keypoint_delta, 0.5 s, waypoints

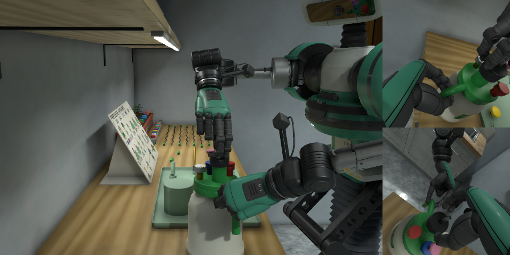R 65 203 762, 1 100 1, 11 1 -99, 50, tips 15 14 124, 24 79 126, 6 80 125, -10 41 66, -21 39 59. L 93 294 691, -5 58 81, 97 -17 18, 10, tips 14 -34 124, 21 -59 126, 6 -59 124, -10 -43 55, -22 -42 50. Base. Camera 474, 0 20 98, 100 -1 0

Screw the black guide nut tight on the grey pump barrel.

R499509501449502470556500524t500499500i500500500m500500500r500500500l500500499 L500500500491502498510498502t505470486i499518493m499513493r500501501l501500500 B500500500
